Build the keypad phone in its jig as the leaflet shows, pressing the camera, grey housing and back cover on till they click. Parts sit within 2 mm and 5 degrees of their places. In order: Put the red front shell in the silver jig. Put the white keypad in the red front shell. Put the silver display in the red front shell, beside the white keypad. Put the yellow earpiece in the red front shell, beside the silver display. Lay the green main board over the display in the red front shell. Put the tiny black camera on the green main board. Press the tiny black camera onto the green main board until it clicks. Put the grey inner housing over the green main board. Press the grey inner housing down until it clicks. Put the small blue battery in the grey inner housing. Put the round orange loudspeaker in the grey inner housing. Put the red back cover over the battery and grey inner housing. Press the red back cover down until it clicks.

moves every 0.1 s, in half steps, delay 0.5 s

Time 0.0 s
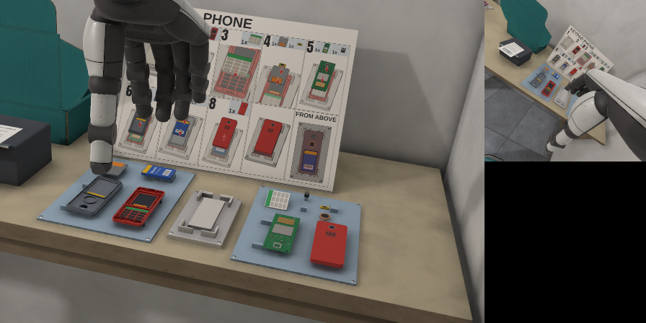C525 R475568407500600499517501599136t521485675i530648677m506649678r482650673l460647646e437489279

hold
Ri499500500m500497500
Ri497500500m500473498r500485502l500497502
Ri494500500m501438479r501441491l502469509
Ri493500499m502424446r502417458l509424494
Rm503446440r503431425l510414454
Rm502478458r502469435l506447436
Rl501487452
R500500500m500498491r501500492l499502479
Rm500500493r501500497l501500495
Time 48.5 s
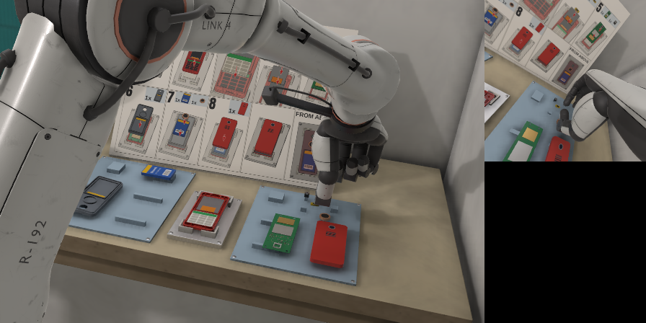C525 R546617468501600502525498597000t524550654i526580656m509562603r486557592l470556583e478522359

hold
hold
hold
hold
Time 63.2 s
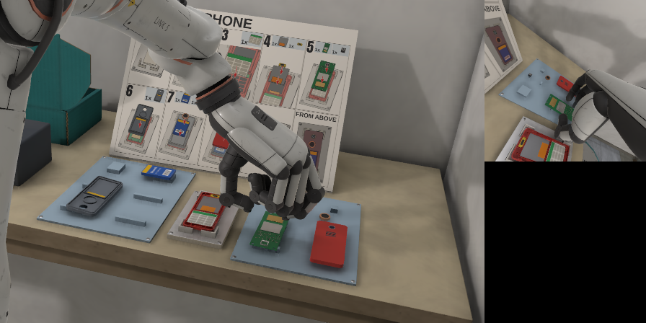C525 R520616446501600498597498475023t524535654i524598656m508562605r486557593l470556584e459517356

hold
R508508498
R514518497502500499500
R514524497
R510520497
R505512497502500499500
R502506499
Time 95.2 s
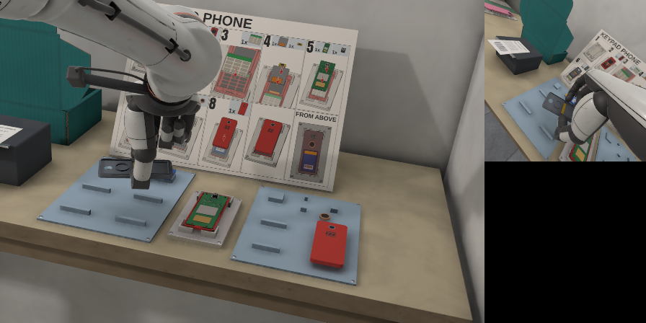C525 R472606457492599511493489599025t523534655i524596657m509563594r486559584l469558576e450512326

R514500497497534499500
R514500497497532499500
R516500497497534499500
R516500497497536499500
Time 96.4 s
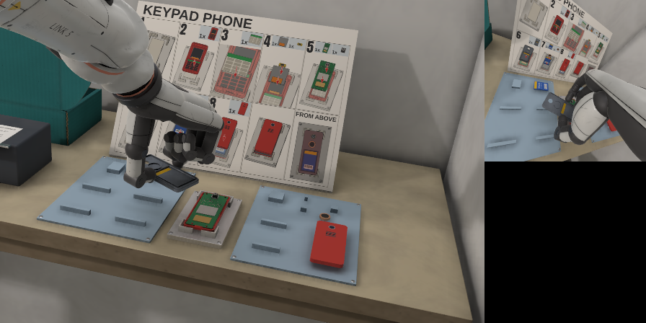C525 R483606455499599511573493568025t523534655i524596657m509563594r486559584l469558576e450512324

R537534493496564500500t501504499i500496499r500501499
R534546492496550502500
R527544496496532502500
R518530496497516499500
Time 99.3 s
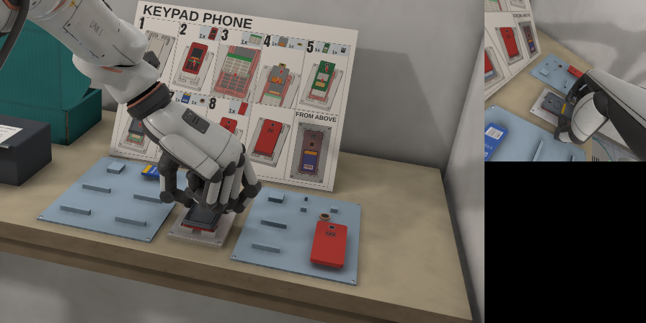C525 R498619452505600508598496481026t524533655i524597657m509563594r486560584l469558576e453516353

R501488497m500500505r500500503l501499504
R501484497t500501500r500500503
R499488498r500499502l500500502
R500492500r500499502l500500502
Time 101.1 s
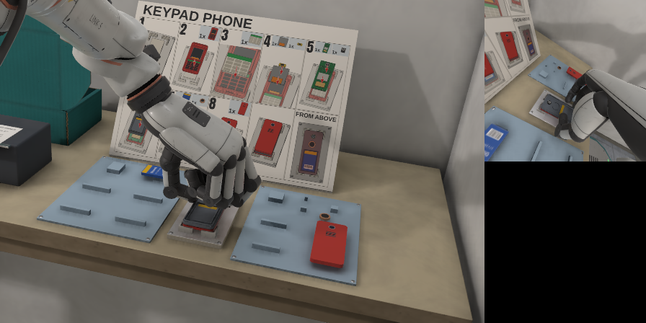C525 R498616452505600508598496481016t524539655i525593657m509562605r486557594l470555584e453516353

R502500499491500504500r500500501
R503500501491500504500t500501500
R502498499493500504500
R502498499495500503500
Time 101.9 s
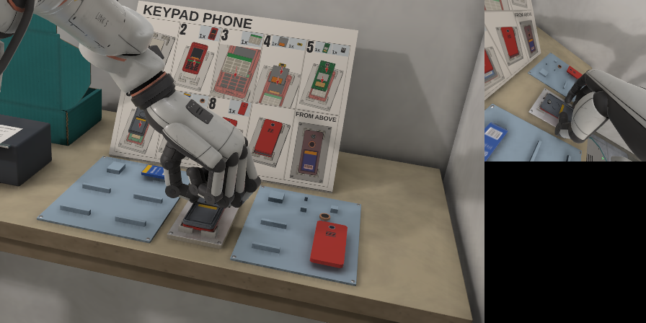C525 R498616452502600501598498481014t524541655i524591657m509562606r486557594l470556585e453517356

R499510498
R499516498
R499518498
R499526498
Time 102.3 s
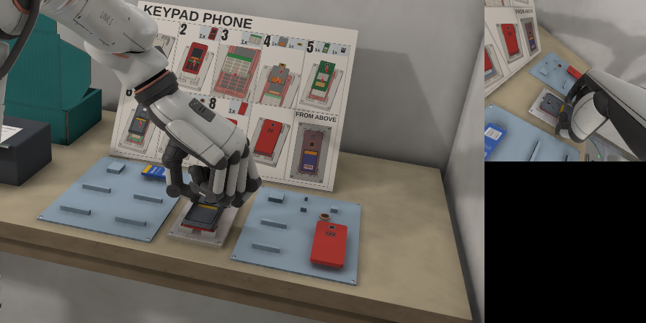C525 R499616452501600500598499481014t524542655i524591657m509562606r486557594l470556585e453517357

R501532497i500500501
R501534497t501502500i500498500m500500499r500500499l500500499
R499534498t501508499i501493499m500500496r500500496l500500497
Rt502514497i502487497m500499495l501500496
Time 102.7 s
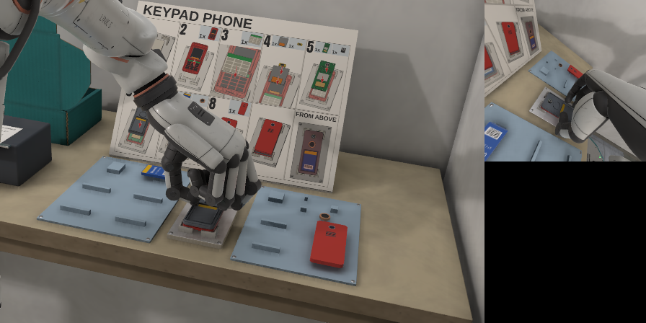C525 R498618452502600500598498481014t524542654i525591656m509562606r486557594l470556585e453517357

R501530497t503517497i503485496m500500495r500500496l501501496
R503518496i502490497m500500495r500500496l501501496
R500502496t501505500i500497500m500500495r500500496
R496484497t500496503i499504504m500500496r500501496l501501497
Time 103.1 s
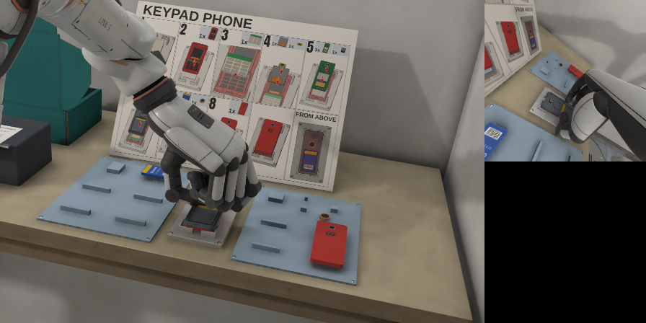C525 R498619452502600502598498481013t523542652i525591654m509562604r486557593l470556584e453517357

R494468496t499492503i498507504m500500496r500501496l500501497
R488466497t499487505i498512505m499500508r500500507l500499506
R486476498t499489504i498510504
R490486498
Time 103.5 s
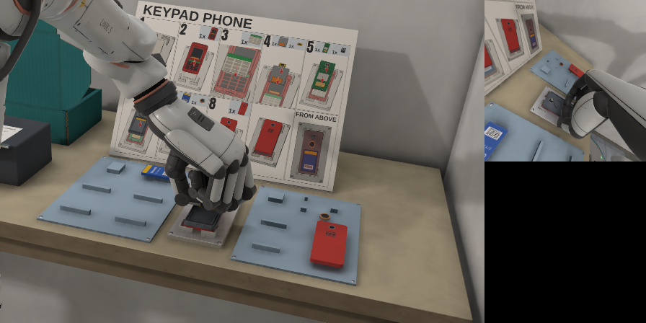C525 R498620452502600500598499481000t526558649i527577650m509561597r486557587l470557578e453517357

R495492498m500500503r499500503l500500502
R497496499m500501502l500500501
R499498498r500500501
hold
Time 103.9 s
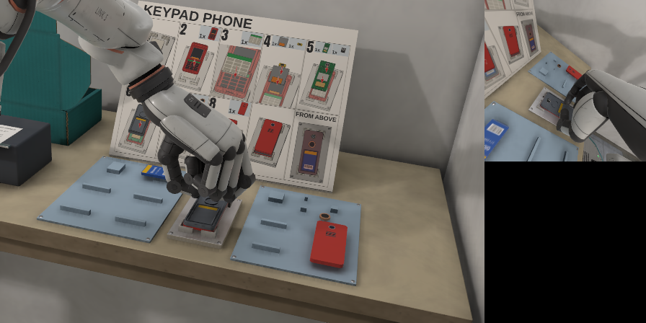C525 R496614452502600500598498481009t525545654i525589656m509561602r486557591l470556582e453516356

hold
hold
R495488504500494500500t500497500i500503500
R491476513500486500500
R484468526500468500500
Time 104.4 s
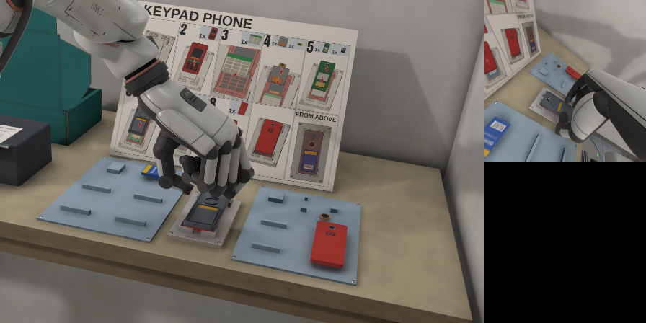C525 R495613452502600500598498481013t524542655i525592657m509562605r486557594l470556584e453516355

R476468536500450500500
R472478538500436500500
R472492538500428500500
R474498537502426499500
R473498536503428501500
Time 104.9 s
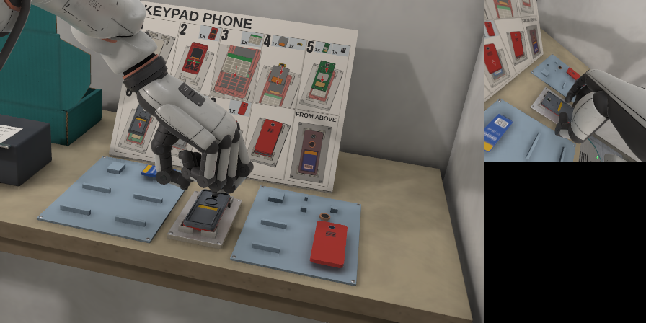C525 R494610454502600499599498489017t524540655i525594657m509562605r486557594l470556584e452516353

R473496536504426503500
R474498537504428503500
R476500534503436501500
R481500529503444501500
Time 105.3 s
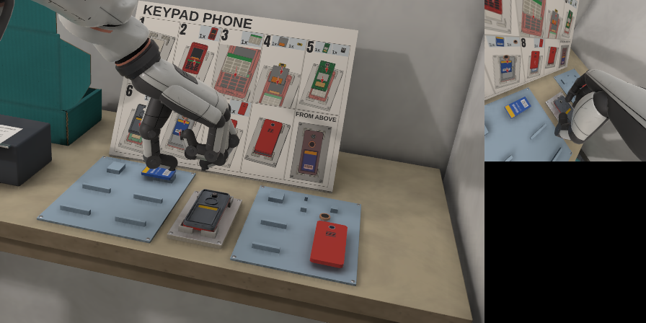C525 R488607463502600498593499537018t524539655i525595657m509562605r486557594l470556584e452514346

R483506528504450503500
R481524529504456503500
R481536529504464503500
R486534520502480504500
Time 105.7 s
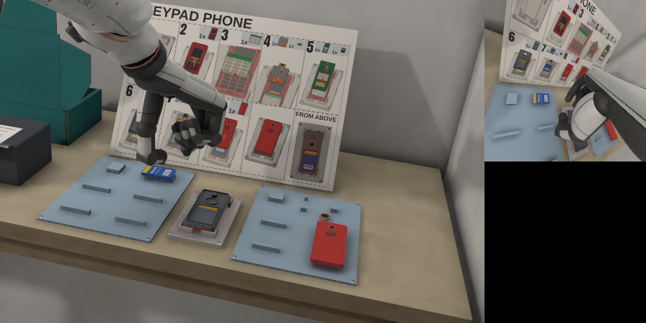C525 R482607471502600499560500580018t524539655i525595657m509562605r486557594l470556584e452513344

R493524512501490502500
R498514505503496501500
R498506501
hold
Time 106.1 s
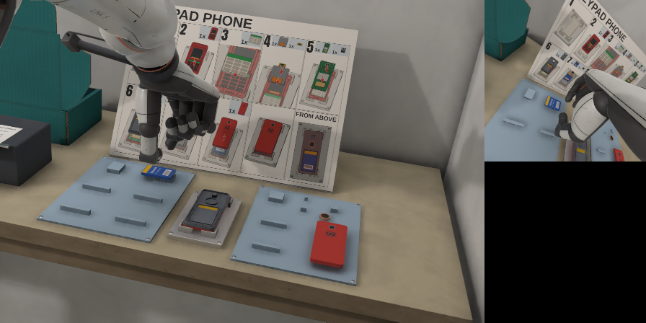C525 R477610478502600500528500596018t524539655i525595657m509562605r486557594l470556584e454514349

hold
hold
hold
hold
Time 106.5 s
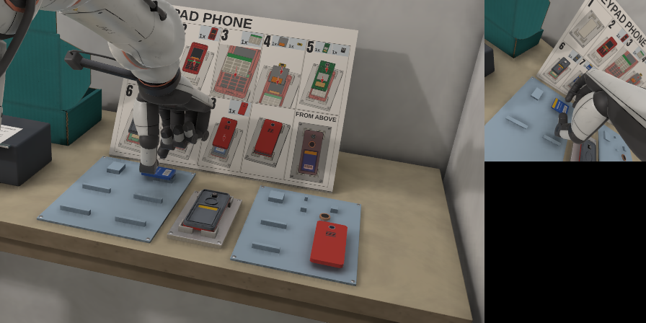C525 R476615481501600500520499598018t524539655i525595657m509562605r486557594l470556584e455515351

R501508506
R502518513
R500522513501498502500
R500518509
R501514502
R500508500
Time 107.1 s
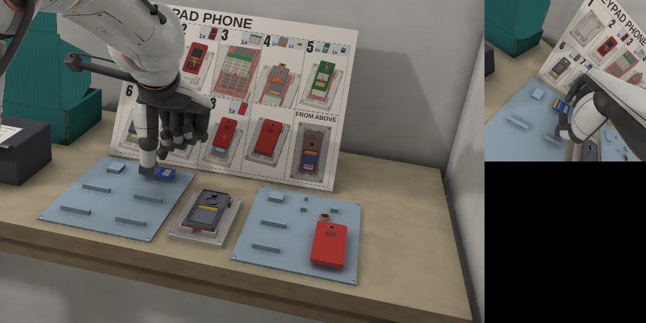C525 R476615481501600501520499598018t524539655i525595657m509562605r486557594l470556584e455515352

hold
R501498497
hold
hold
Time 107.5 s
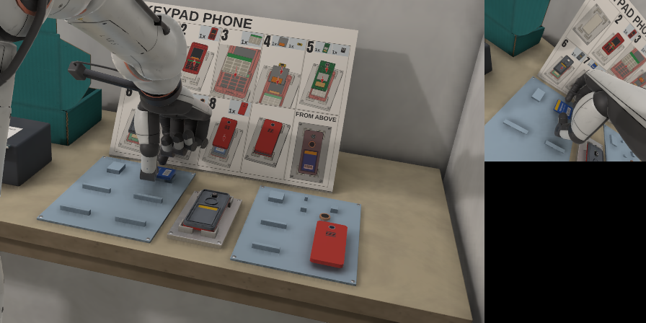C525 R476620484500600501519499598018t524539655i525595657m509562605r486557594l470556584e456517356

Rt500505500i500497500
Rt500507500i500494500
hold
Rt500499499i500499499
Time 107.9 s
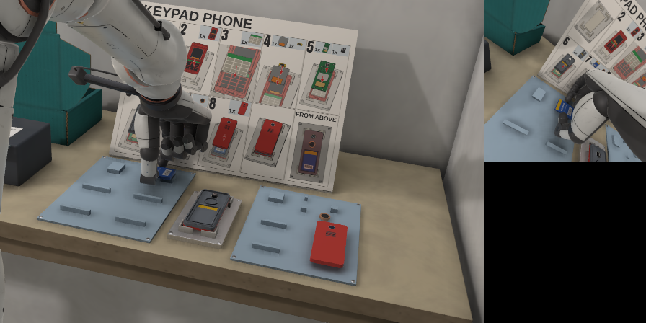C525 R476621484500600501520499598018t524539655i525595657m509562605r486557594l470556584e456517356

Rt501501498i501496498m500500499r500500498l501500499
Rt501502498m500500496r500500496l501500497
R499498498t500503499m500500495r500500496l501500496
R499492498t500505499i500496499m500500495r500500496l500500496
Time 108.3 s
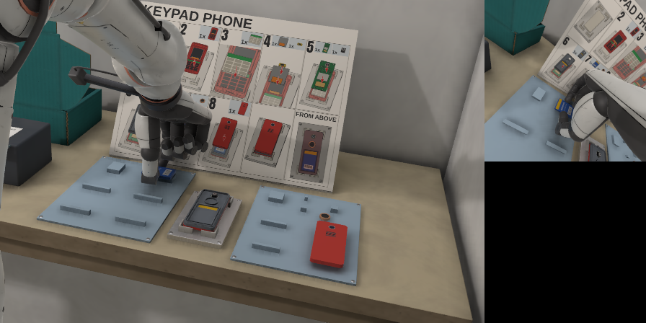C525 R476621484500600501520499598013t524543656i524592658m509562605r486557594l470556584e456517356

R499486498i500495498m500500496r500500496l500501497
R501484497t501506498i501494498m500500496r500500496l500501497
R501488497t501507497i501493497m500500496r500501496l501501497
Rm500500496r500501497l500501497
Rt500508497i501492497m501500496r499501497l500501497
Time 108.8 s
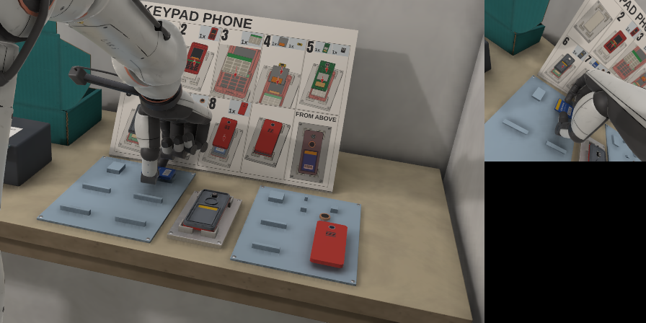C525 R476621484500600501520499598013t524542655i525591657m509562601r486557590l470556581e456517355

Rm501501496r499501497l500501497
hold
Rm500501497r500502498l500501498
hold
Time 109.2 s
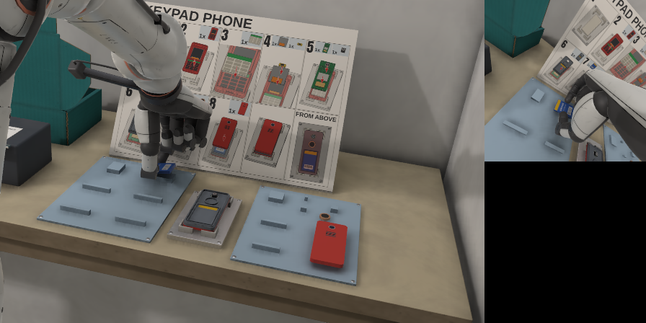C525 R476618484500600501520499598013t525542655i525591657m509562596r486557586l470557577e456516355

R501496497
R504484494502504499500m500501499r499502498
R508468485502510499500
R515450471500524500500
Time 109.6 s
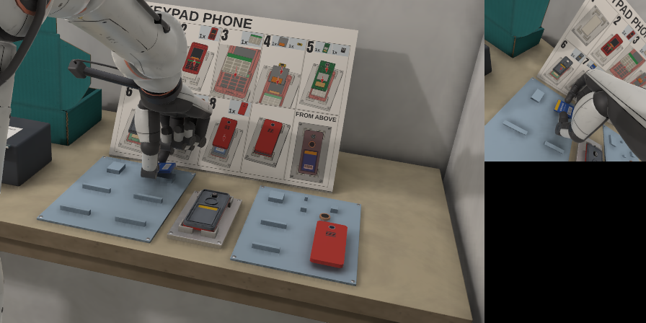C525 R476618484500600501520499598014t524542655i524591657m510563590r486559581l469559573e456516355

R523440460501538502500
R524456457501546502500
R524480457500552500500
R524494457499558498500
R528496453500566500500
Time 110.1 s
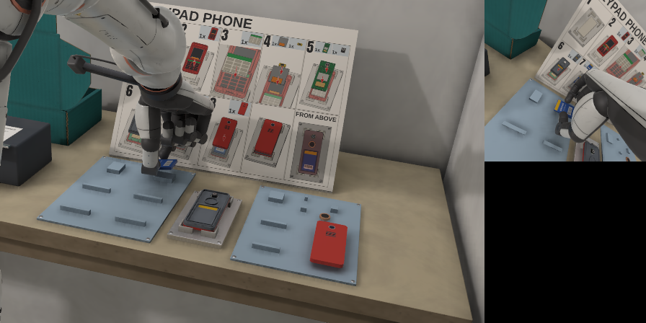C525 R477614482500600502525498597014t524542655i524591657m509564589r485561580l469559572e455515350

R530496447500574500500
R534498446500578500500
R532500447500576500500
R532502447498576501500
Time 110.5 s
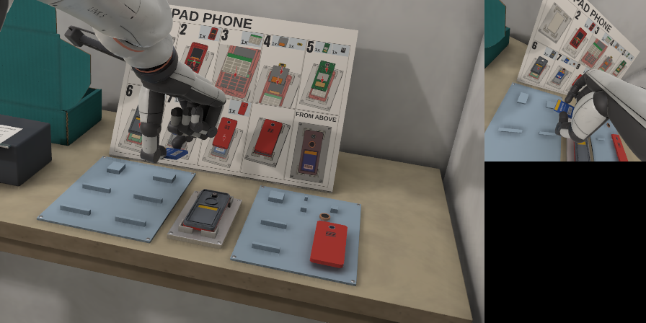C525 R482607473500600503558498581014t524542655i524591657m509564589r485561580l469559572e452513342

R530510447498572501500
R529528450498560501500
R525542455496544502500
R515540468496526500500
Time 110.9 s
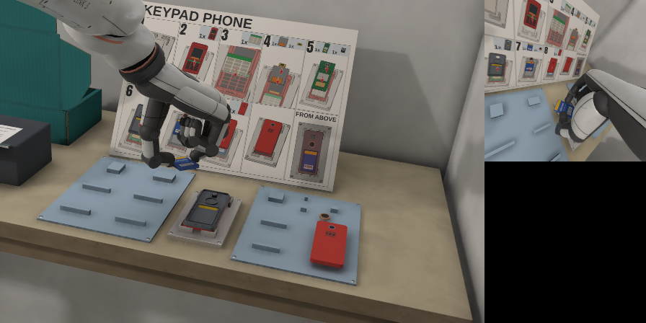C525 R489606462500600505592498538014t524542655i524591657m509564589r485561580l469559572e451513342

R510530480497512499500
R506516490497504499500
R502508495
hold
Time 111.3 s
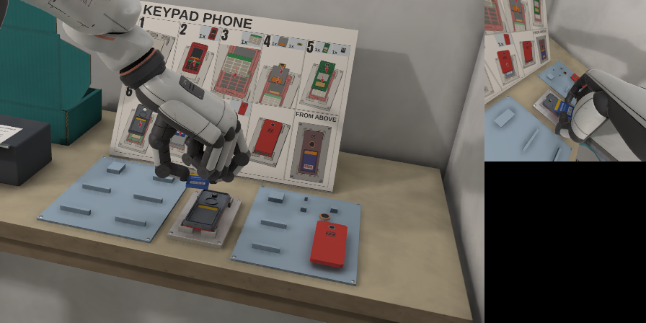C525 R495609452502600506600499494014t524542655i524591657m509564589r485561580l469559572e452514346

hold
hold
hold
hold
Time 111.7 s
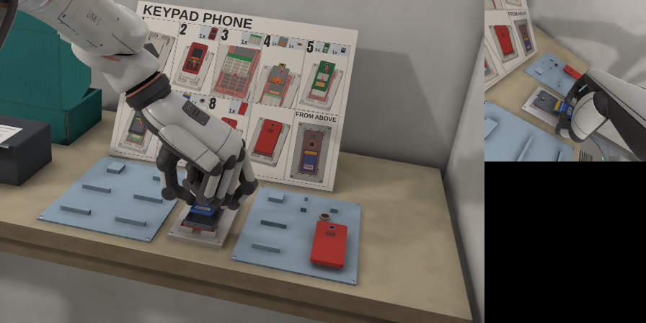C525 R497615447502600504598498482014t524542655i524591657m509564589r485561580l469559572e452515349

R502504499503502501500
R500510500503504501500
R499510498
R499504498
R501500497
hold
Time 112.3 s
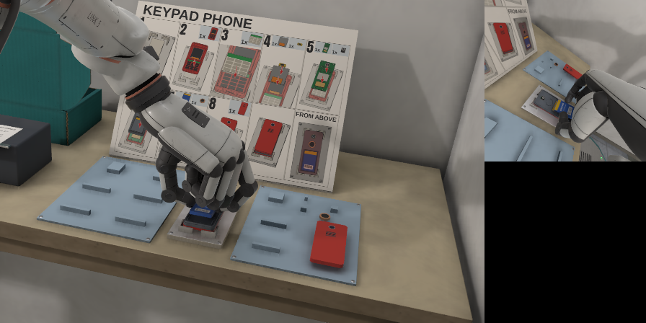C525 R497616447502600504598499481014t524542655i524591657m509564589r485561580l469559572e452515350

hold
Rt500506498i501494498
Rt500502499i500498499
Rt500499500i500501500
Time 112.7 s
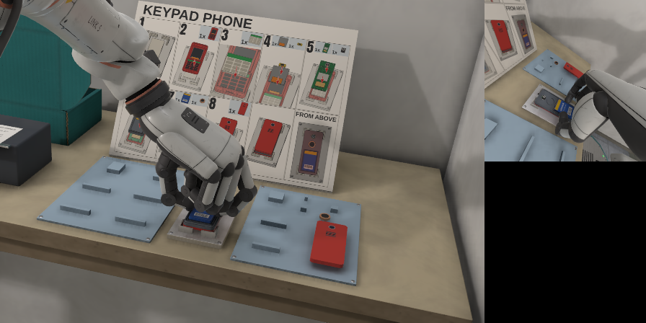C525 R497618447502600505598499480014t524542655i524591657m509564589r485561580l469559572e453515350

Rt500498500
Rt500497500i500503500
hold
Rm500499503r500499502l500499502
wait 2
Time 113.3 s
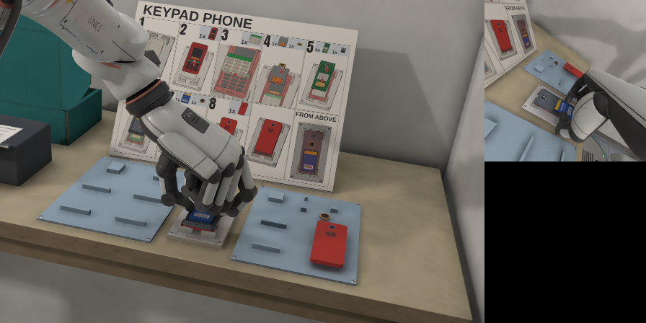C525 R497618447502600505598499480015t524542655i524591657m509564589r485561580l469559572e453515350

R499490498
R497480499
R490478498m500499505r500498503l501500502
R484484499m500499508r501496505
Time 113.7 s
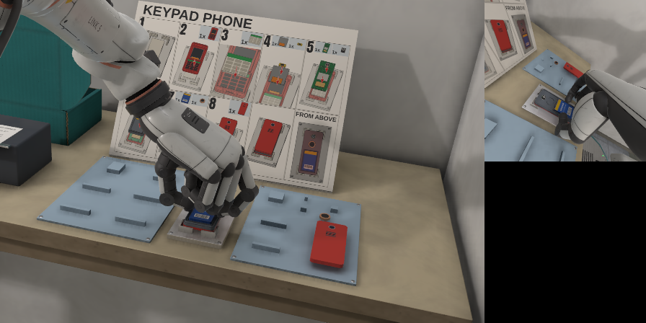C525 R497618447502600505598499480018t524539655i524594657m509564590r485560581l468559573e453515350

R486488498m499500509r500498509l502497505
R493494499m499500508l501499504
Rr500501505l500499503
R499498498r500500503l500500502
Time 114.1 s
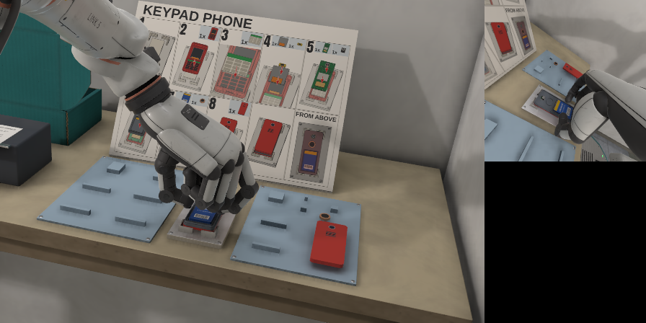C525 R497615447502600505598499480018t524539655i524594657m509563592r485560582l468558574e452515349

Rm500500502l500500502
Rl501500502
Rr500500501l501500502
Rl501500502
